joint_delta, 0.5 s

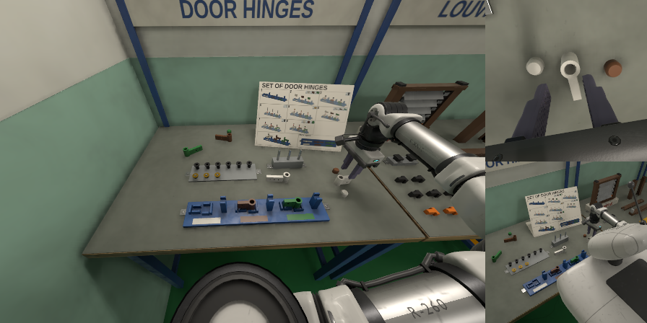R joints 89 108 -94 85 -72 87 81, 638 -409 83, 1 -1 -100, 100 7 1, 37. Torso joints 572. Base. Camera 252 -4 518, 72 -3 -69, -4 -100 0

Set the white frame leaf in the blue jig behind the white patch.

R488474472512476472517500 B500500500
